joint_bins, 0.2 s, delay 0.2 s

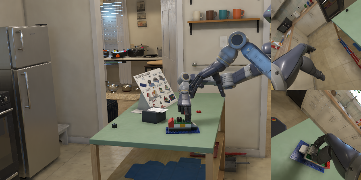R joints 38 67 -73 68 97 -83 -71, 523 -140 879, 0 0 -100, -9 100 0, 29, tips 15 24 124, 24 67 125, 6 68 125, -10 42 56, -22 41 51. L joints 84 89 -48 105 87 -96 19, 414 378 1135, 0 0 -100, -100 0 0, 96, tips 15 12 123, 21 -106 124, 4 -106 125, -13 -107 122, -28 -104 102. Torso joints 549. Base. Camera 424 1656 1426, 21 -96 -20, -98 -21 -5

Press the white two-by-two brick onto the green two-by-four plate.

128 130 130 129 129 126 130 97 128 128 128 128 129 128 128 128 128 128 127 129 128 128 129 128 128 128 128 128 128 128 255 128 128 128 128 128 128 128 128 128 128 128 128 128 128 128 128 128 128 128
